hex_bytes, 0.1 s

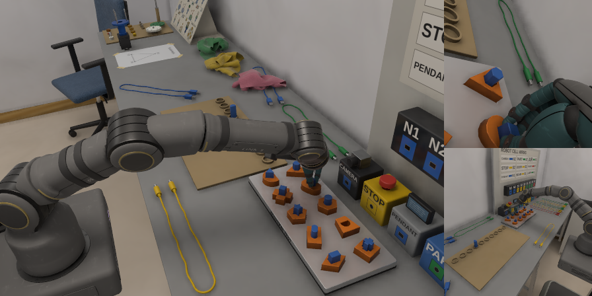R 172 584 696, 1 100 3, 49 -3 87, 5, tips 12 29 104, 20 47 105, 5 46 105. Base. Camera 635, -4 56 82, 100 7 0

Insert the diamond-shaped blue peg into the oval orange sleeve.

7FE8007FB800800800FFF8007CB80F80982781480181680F800800800
